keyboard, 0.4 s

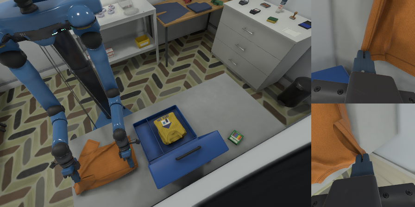R -528 898 85, 12 83 -54, 25 -55 -80, 2. L -228 961 173, 22 75 -63, -23 66 71, 2. Base. Camera 1823, -6 83 55, 100 8 0

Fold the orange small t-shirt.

R> a7 f39 w31 k4 q1 l3 x2 L> d1 f22 w4 k2 e2 x2
